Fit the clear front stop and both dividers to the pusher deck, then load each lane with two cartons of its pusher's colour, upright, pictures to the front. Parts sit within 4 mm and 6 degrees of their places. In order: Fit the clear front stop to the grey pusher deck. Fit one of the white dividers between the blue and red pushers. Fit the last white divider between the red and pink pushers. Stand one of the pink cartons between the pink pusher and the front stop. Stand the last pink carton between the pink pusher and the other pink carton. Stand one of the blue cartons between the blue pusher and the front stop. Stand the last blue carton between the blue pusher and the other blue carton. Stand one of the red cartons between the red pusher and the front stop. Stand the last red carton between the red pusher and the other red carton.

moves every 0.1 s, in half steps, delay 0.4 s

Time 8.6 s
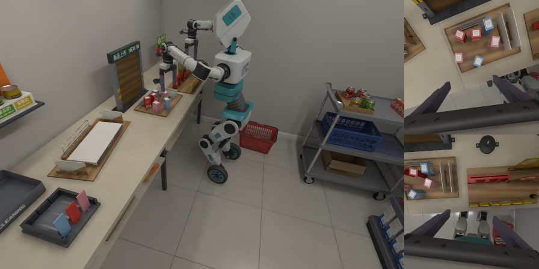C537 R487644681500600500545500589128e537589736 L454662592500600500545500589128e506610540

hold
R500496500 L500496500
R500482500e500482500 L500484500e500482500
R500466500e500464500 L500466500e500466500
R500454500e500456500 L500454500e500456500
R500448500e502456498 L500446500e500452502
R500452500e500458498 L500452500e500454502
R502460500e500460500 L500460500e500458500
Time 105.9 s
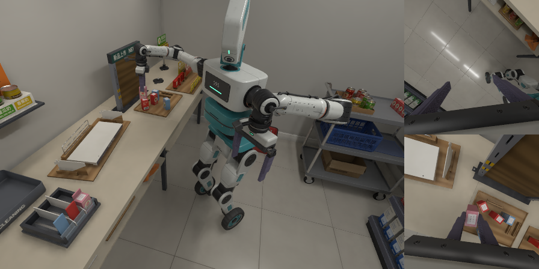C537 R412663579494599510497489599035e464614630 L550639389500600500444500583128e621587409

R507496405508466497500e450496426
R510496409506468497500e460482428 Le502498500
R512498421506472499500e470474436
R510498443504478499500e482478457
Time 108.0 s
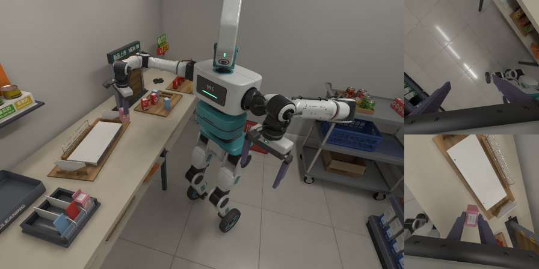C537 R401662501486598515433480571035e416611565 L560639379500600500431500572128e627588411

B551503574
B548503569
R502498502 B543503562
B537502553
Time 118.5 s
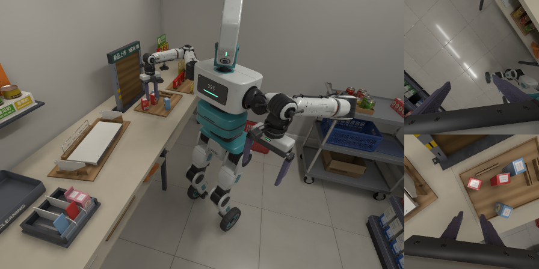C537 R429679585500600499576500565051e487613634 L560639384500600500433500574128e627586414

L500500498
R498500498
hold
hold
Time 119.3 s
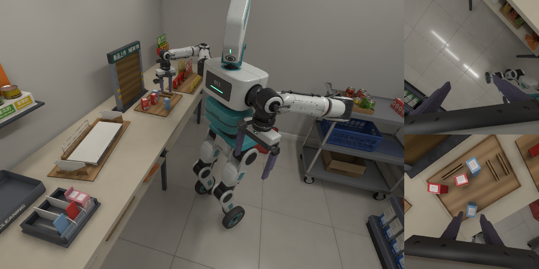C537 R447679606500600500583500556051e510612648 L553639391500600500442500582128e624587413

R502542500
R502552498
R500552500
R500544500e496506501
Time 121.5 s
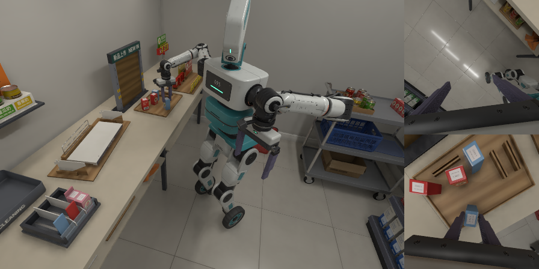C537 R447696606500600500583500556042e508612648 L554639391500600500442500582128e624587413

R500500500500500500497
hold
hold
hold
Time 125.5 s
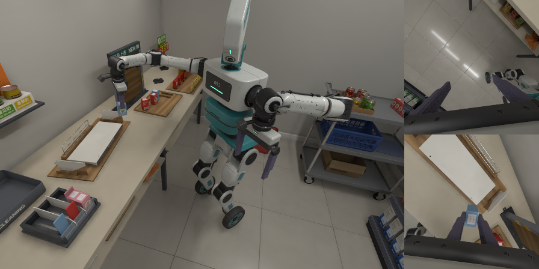C537 R394662521489598517446479582035e435608575 L554639391500600500442500582128e624587413

B508500511
R500500498 B517500523
R499500494 L500502498 B526501535
B535502546
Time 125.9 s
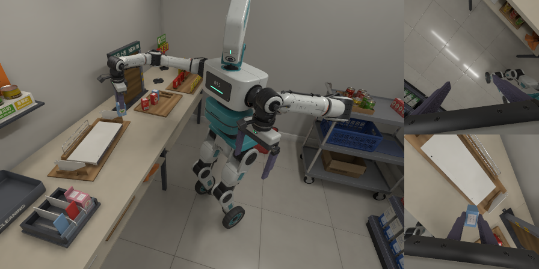C537 R393662521489598517446479581035e435608575 L554639391500600500442500582128e624587413

L502502498 B541502556
R499500496 B546502564
L502500500 B551503570
B554504574
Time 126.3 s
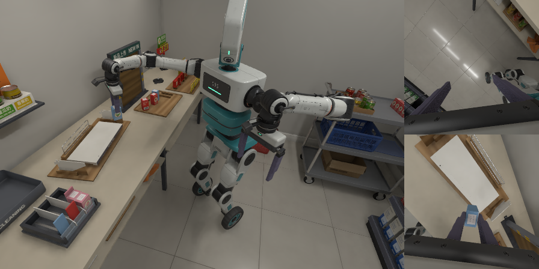C537 R389662506487598516441479578035e427608563 L557639387500600500437500578128e626587414

R502500498500498500500 B555504576
B555504576
B554504574
B551504570
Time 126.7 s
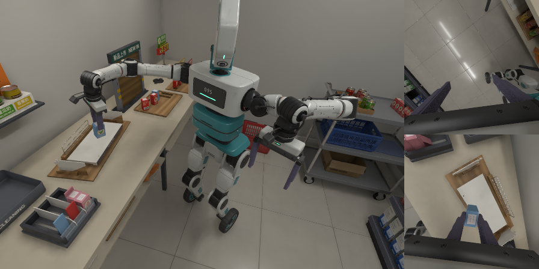C537 R381662462485598514427479565035e408608524 L569639377500600500424500565128e631588416

B547503565
B541502557
B535501548
R499498504 B527501537
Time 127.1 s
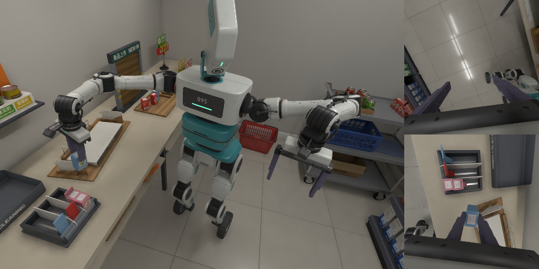C537 R383662407482598510414480546035e394608474 L585639368500600500411500545128e637588420

L500500500 B519501526
B509500514
R497496505 L498498500
hold
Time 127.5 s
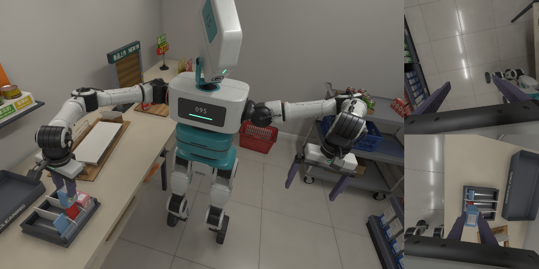C537 R393662366480598507407479530035e392608434 L599639363500600500404500529128e641588424

hold
R502500498
hold
hold
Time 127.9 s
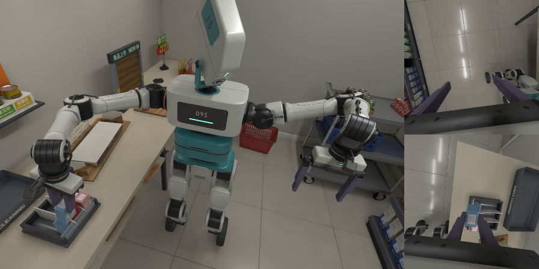C537 R397662355480598506406479525035e393608423 L603640362500600500403500524128e641587425

hold
R502510498
R501526494
R497546492
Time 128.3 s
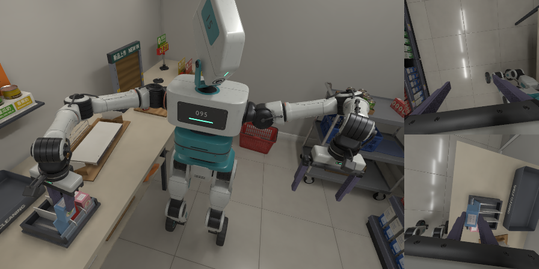C537 R397662356480598505406479525035e393608424 L603639362500600500403500524128e641587425

R493560495
R486560501
R478550504
R469530508
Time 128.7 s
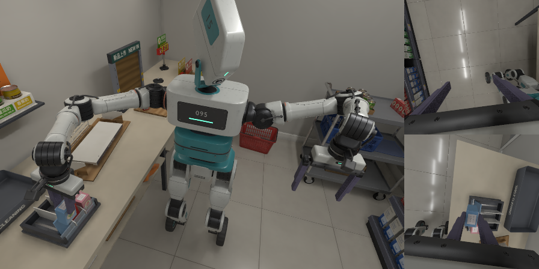C537 R397666355480598505406479526035e393609423 L603639362500600500403500524128e641587425

R465514510
R463506511
R463506511
R473518507
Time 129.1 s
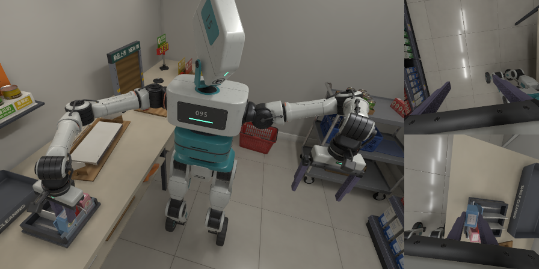C537 R393678355480598506406479525035e392615424 L603639362500600500403500524128e641587425

R483530505
R492536501
R496536501500498498500
R496532501499498492500
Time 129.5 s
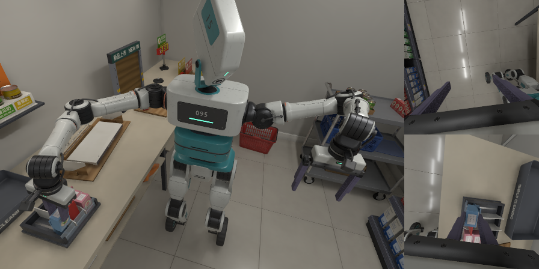C537 R386680357481598505405480526035e389616428 L603639362500600500403500524128e641587425

R494526501498500488500
R496524501495500485500
R496522501495500483500
R498518500495500483500
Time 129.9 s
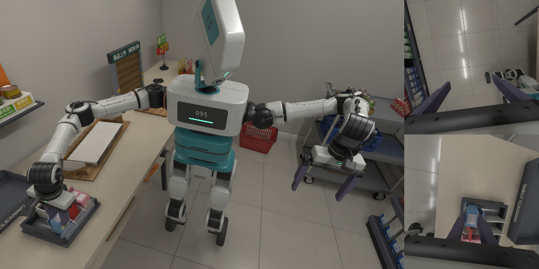C537 R384687357483598505405482525035e389619428 L603639362500600500403500524128e641587425

R498516500495500485500
hold
hold
hold
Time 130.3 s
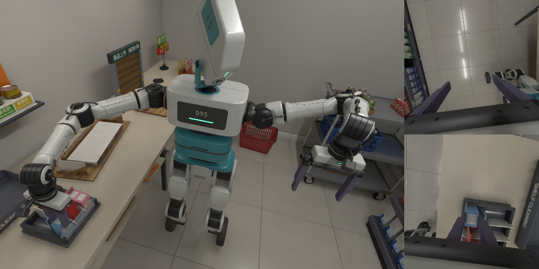C537 R383692357494600502403494525035e387621431 L603639362500600500403500524128e641587425

hold
R498500500500500500507
hold
hold
hold
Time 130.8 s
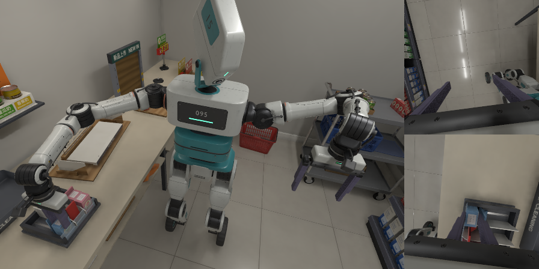C537 R383694357500600500403500526035e387623432 L603639362500600500403500524128e641587425

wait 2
R498496500
R500486502
R500472502
R500462500
R509466496
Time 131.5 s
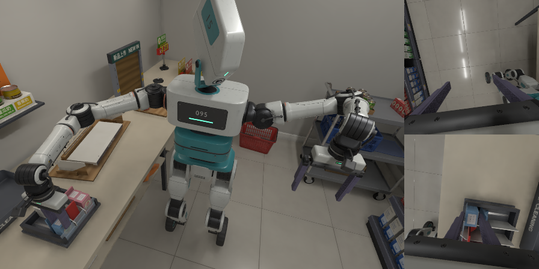C537 R383694357500600500403500526042e387623432 L603639362500600500403500524128e641587425

R523474494
R524468498
R512448510500504500500
R493448538500510500500
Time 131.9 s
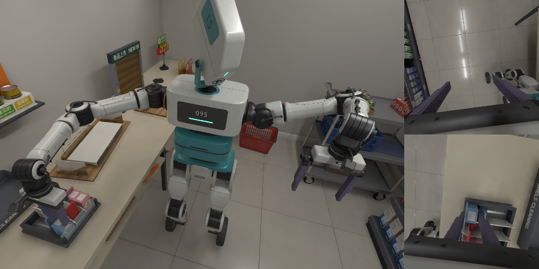C537 R383688357500600500403500526042e386621433 L603639362500600500403500524128e641587425

R479474573502518500500
R469496595502524500500
R468502602500526500500
R470502599500526498500
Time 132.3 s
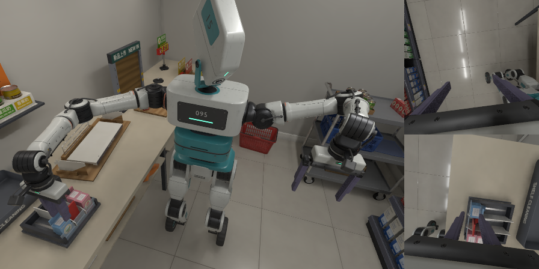C537 R387679359500600500404500528042e386618433 L603639362500600500403500524128e641587425

R470502599502524498500
R470502599502524500500
R470502599502526500500
R468500600502526500500
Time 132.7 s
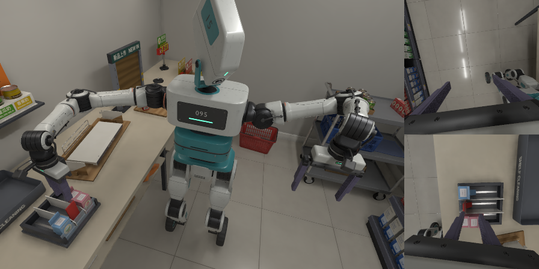C537 R380678382499600499412500547042e378617457 L603639362500600500403500524128e641587425

R468502600502526500500
R470502599500526498500
R470500599500526498500
R468500600502524500500e527496589
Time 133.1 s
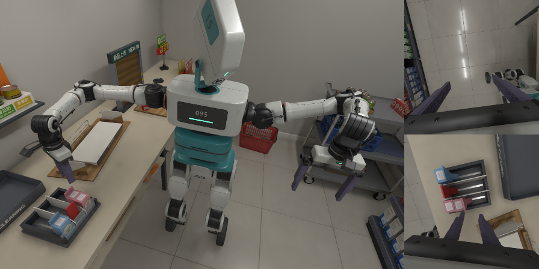C537 R374678401499600500421500561042e376617473 L603639362500600500403500524128e641587425

R468502600502524500500e531500582
R468502600502526500500e537500579
R470502599500526500500e540498572
R471502595500524500500
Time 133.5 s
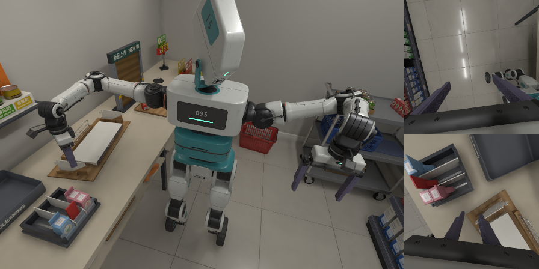C537 R366678425500600500436500577042e382614499 L603639362500600500403500524128e641587425

R473500586502522500500
R478500569502518500500
R484500546502512500500
R491500526
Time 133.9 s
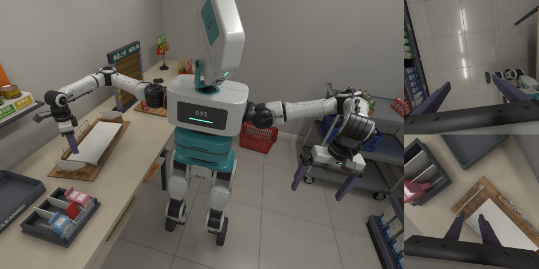C537 R360678444500600499450501586042e388614512 L603639362500600500403500524128e641587425

hold
hold
hold
B498500497
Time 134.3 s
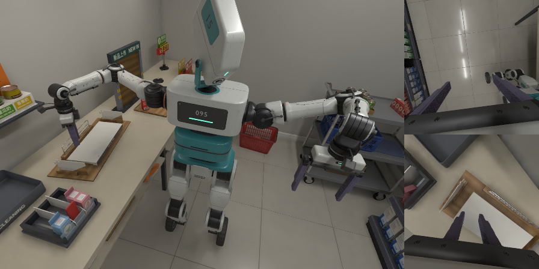C537 R356679458500600500460500592042e395613521 L603639362500600500403500524128e641587425

B491500489
B482500477
R501500504 B473501464
R501500506498502500500 L498498502 B465502453
R501500504 B459502444
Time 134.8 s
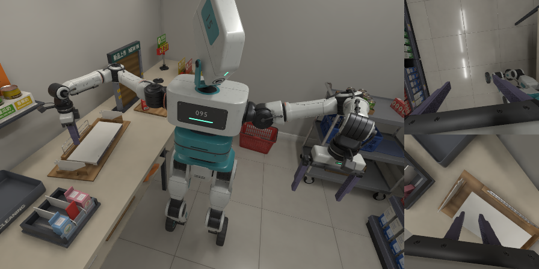C537 R356678459500600500460500592042e396613522 L602639362500600500403500524128e641587425

L500500500 B453503436
B448503430
R500500502 B445504426
B444504424
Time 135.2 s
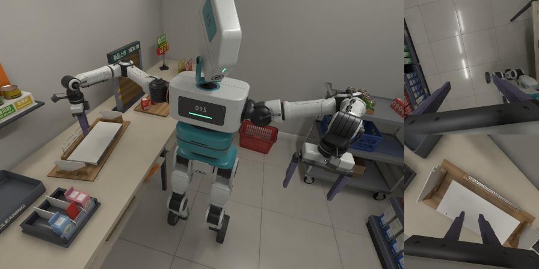C537 R359679485500600500470500595042e405613545 L594639364500600500406500534128e639587423

L500500500 B444504424
B446504427
B449503431
B453503436
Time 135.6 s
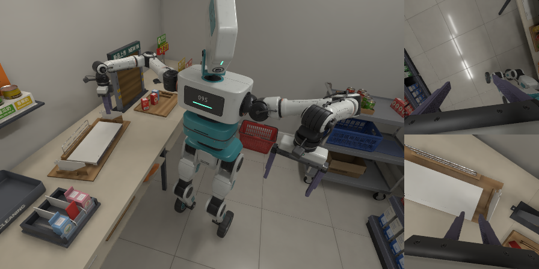C537 R377679546500600500494500600042e440613598 L576639372500600500417500555128e633586418

B459502444
B466502454
L500502498 B474501465
R497500496 B483500477
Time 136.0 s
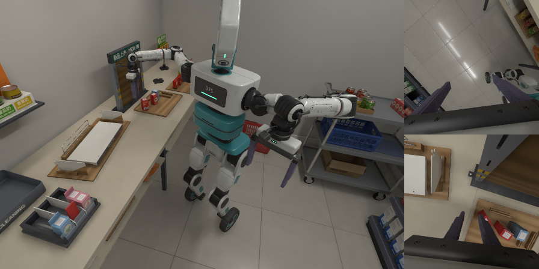C537 R405679596500600499516501599042e477613632 L562639383500600500431500572128e627586415

L500502498 B492500489
R497500496 L500500498
hold
hold
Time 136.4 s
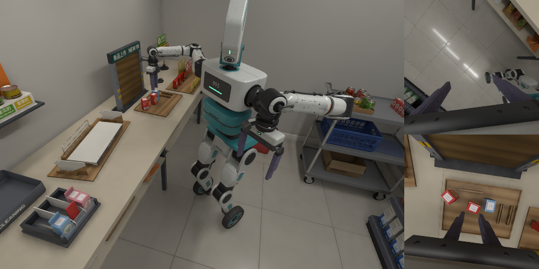C537 R426679621500600499528501596042e497613645 L556639391500600500440500580128e625586414

hold
R496506509
R487512519
R476522537500498500500
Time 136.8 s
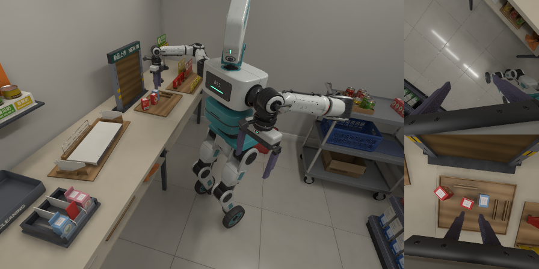C537 R429679624500600500529500596042e500613647 L555639391500600500442500581128e625587414

R468530549
R472540544
R480546532
R489544518e487510498
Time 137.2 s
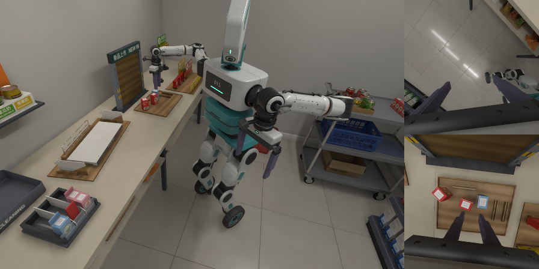C537 R428680626500600500529500596042e500613647 L555639391500600500442500581128e625587414

R497538507
R498530500
R500534502502500500497
R500532502
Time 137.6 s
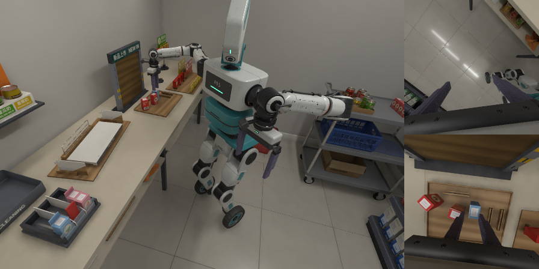C537 R422689636501600500529500596042e495614646 L555639392500600500442500581128e625587414

hold
R503530504506500497497
hold
R503530506505500495497
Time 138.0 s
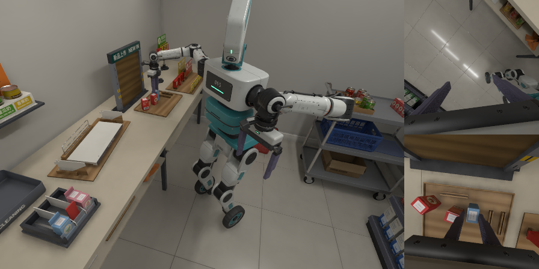C537 R421692636499600498529502596040e495614646 L555640391500600500442499581128e625587414

hold
R503530506508500497500
hold
hold
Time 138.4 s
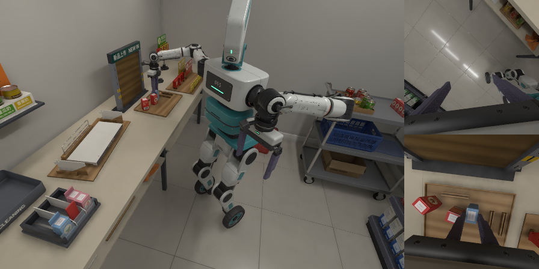C537 R421692635498600497529503596036e495614646 L555640391500600500442499581128e625587414

hold
R503518508
R503502508
R501468506
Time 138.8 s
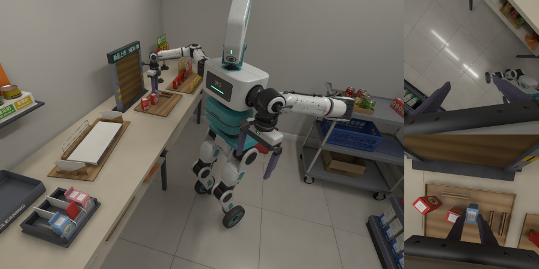C537 R421692635498600497529503596035e495614646 L555640391500600500442499581128e625587414

R500432502e500496500
R502404500e502494500
R501396496502502500500e496494499
R496410480502510500500
R489432463502522500500
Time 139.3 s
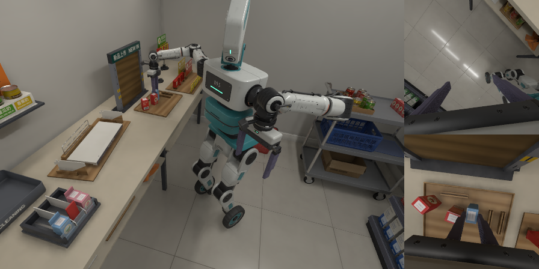C537 R421690636500600499529501596035e495614646 L554639392500600500442500581128e625587414

R486462446502530500500
R482486438502534502500
R482498438502536502500
R482500436500538502500
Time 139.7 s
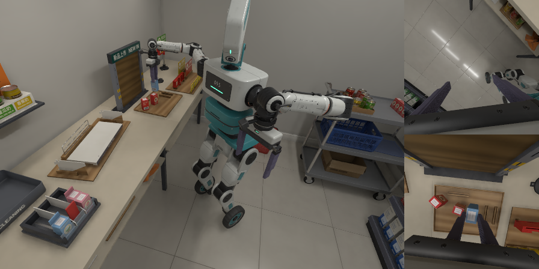C537 R421669634500600500532500595035e494612646 L555639392500600500442500581128e625587414

R484498436500538502500
R484498436500536502500
R484498436500536502500
R484500436500538502500
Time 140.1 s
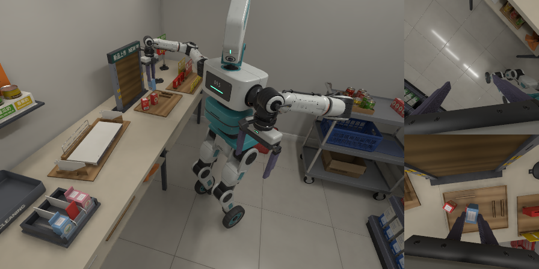C537 R417664622500600502554498584035e487612644 L555639392500600500442500581128e625587414

R482498436501538504500
R482498436501536504500
R484498438501536504500
R484498438501536504500
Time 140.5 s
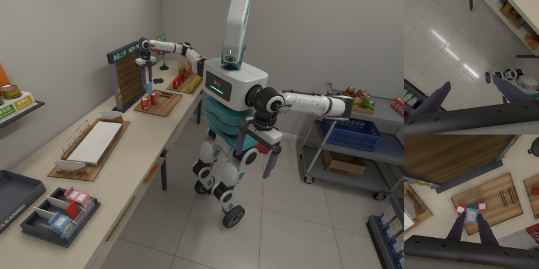C537 R413664606499600504578498563035e477612640 L555639392500600500442500581128e625587414

R482498436501536504500
R482498436501538504500
R482498436501538504500
R484498436499536504500
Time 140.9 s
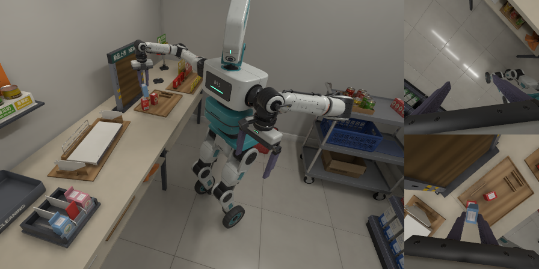C537 R410663594498600505591500542035e469613635 L555639392500600500442500581128e625587414

R484498436499536504500
R482498438501536506500e459500455 Le500500500
R482498436501536506500
R482496436499538506500
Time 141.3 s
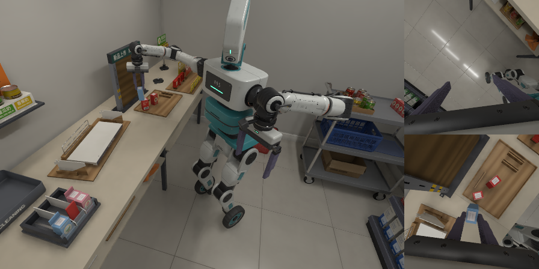C537 R406663580497600507599502516035e459615627 L555639392500600500442500581128e625587414

R484498438499538506500
R484498436499536506500
R482498436499536506500
R482498436499536506500
